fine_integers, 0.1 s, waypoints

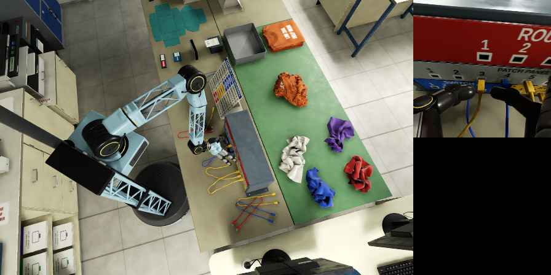R 484 -447 120, 55 -58 -60, -72 -70 2, 26, tips 0 -24 158, 30 122 159, 0 25 160, -30 124 158. Camera -26 -639 1659, 30 22 -93, 48 -88 -5
48437,-44708,12046,23348,-9746,11501,2553,0,-2423,15789,3034,12216,15933,0,2460,15998,-3034,12401,15766

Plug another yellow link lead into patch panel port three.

45445,-41320,14046,22862,-9548,10782,2034,0,-2349,15798,3034,12416,15733,0,2129,16025,-3034,12613,15558
